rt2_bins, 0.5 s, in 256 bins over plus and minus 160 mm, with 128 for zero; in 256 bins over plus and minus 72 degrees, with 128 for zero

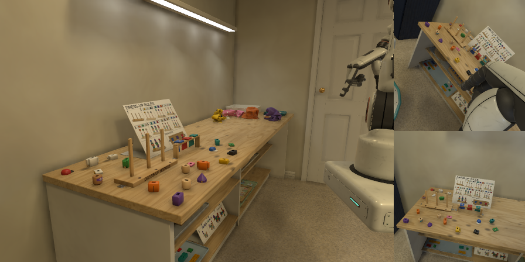R -78 -446 339, 0 0 -100, 100 0 0, 97, tips 21 -16 175, 22 143 178, 9 62 113, -15 57 99, -31 53 98. Base. Camera 526 732 415, 9 -97 -21, -100 -9 0

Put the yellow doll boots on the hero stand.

0 148 125 126 130 127 127 104 128 138 129 128 115 130 128 128 124 129 128 127 128 128 124 128 128 128
